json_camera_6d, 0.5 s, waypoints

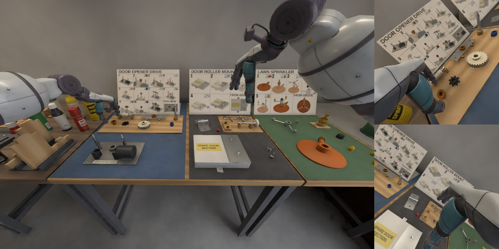R 213 -131 498, 0 82 57, -8 -56 82, 119, tips 21 -14 152, 30 130 154, 6 130 155. L -437 -46 723, 1 80 60, -39 55 -73, 37, tips 22 -18 153, 22 -96 155, 8 -54 93. Base. Head -5 34. Camera 433, 0 -82 -57
{"right": {"position": [0.213, -0.131, 0.498], "rotation": [-0.997, 0.045, -0.065, -0.079, -0.564, 0.822], "gripper": 0.119, "thumb": [0.021, -0.014, 0.152], "index": [0.030, 0.130, 0.154], "middle": [0.006, 0.130, 0.155]}, "left": {"position": [-0.437, -0.046, 0.723], "rotation": [0.920, 0.228, -0.318, -0.391, 0.555, -0.735], "gripper": 0.037, "thumb": [0.022, -0.018, 0.153], "index": [0.022, -0.096, 0.155], "middle": [0.008, -0.054, 0.093]}, "base": [0.000, 0.000, 0.000], "head": [-0.079, 0.601]}

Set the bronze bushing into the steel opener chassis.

{"right": {"position": [0.213, -0.131, 0.498], "rotation": [-0.997, 0.045, -0.065, -0.079, -0.564, 0.822], "gripper": 0.119, "thumb": [0.021, -0.014, 0.152], "index": [0.030, 0.130, 0.154], "middle": [0.006, 0.130, 0.155]}, "left": {"position": [-0.437, -0.029, 0.734], "rotation": [0.920, 0.222, -0.322, -0.391, 0.557, -0.733], "gripper": 0.026, "thumb": [0.022, -0.024, 0.154], "index": [0.022, -0.088, 0.155], "middle": [0.009, -0.054, 0.093]}, "base": [0.000, 0.000, 0.000], "head": [-0.082, 0.600]}
